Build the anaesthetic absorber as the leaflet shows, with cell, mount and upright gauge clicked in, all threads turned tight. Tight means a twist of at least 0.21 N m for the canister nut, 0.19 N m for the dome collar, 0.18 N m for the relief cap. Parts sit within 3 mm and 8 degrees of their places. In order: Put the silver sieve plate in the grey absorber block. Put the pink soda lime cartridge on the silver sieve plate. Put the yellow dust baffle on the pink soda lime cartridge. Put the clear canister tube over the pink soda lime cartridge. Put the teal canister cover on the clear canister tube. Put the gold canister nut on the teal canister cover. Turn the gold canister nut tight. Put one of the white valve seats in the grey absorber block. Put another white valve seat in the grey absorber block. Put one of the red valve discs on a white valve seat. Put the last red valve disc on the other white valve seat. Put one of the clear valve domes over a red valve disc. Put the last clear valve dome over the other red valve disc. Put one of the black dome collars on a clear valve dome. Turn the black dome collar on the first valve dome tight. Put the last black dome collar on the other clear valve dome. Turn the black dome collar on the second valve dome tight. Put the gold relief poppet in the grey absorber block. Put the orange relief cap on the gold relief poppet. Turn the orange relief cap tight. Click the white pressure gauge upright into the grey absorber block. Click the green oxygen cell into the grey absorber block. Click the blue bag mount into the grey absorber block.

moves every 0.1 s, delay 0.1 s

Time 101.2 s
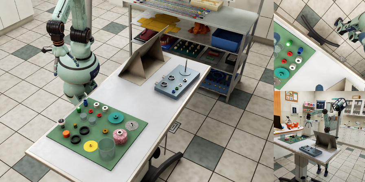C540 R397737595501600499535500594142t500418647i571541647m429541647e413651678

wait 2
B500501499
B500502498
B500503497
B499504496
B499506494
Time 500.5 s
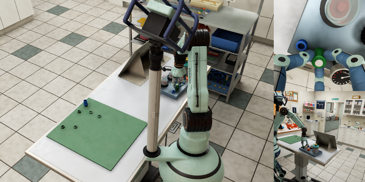C540 R568783608500600501563499578020t500482646i515508646m484509645e574663543

hold
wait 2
Rm518488489
R499502500
R499505500
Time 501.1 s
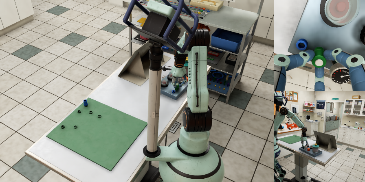C540 R568782608500600500563500578020t500482646i515508646m484509645e574663542

R500508500
R500511500
R500512500
R499510500
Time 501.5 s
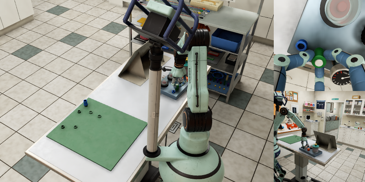C540 R568784608500600501563499578020t500482646i515508646m484509645e574663543

R499510500i480489488m519489489
hold
R499508500
R499505500
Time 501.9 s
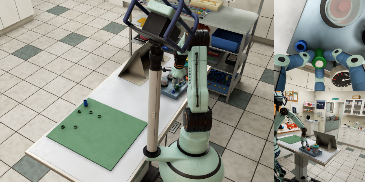C540 R568784608500600501563499578019t500483645i514509645m484510645e574663543

R499502500
R499498500
R499497500
R499497500
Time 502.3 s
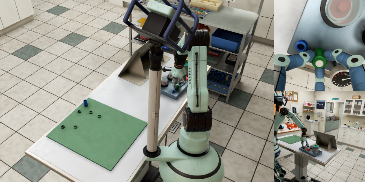C540 R568783608500600500563500578020t500483645i515509646m484510645e574663543

hold
hold
R500500500
hold
hold
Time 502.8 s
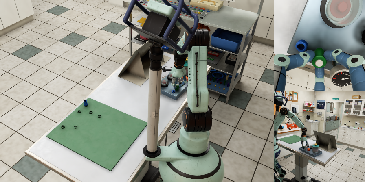C540 R568783608500600500563500578020t500482645i515509646m484510645e574663543

hold
R500499500t500511495i485491492m514491493
R500498500500499500500t500503499i496497498m504497498
Rt500499500i501501500m499501500
R499496500t500497500i503502500m497502500
R500486500t500497500m497502500
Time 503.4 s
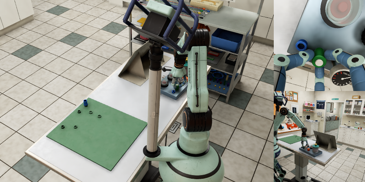C540 R568783608500600500562500579024t500480646i516510646m482511646e574663543

R499477500500501500500i502501500
R493474498t500498500i503501500
R483476495t500498500i503501500
R466483492t500498500i503501500
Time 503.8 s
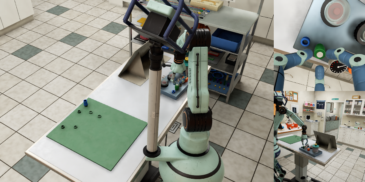C540 R566773608500600501563499578029t500478646i519511646m480512646e574660538

R451491489t500498500m499500500
R442497487
R439501486499499500500m499500501
R437504485
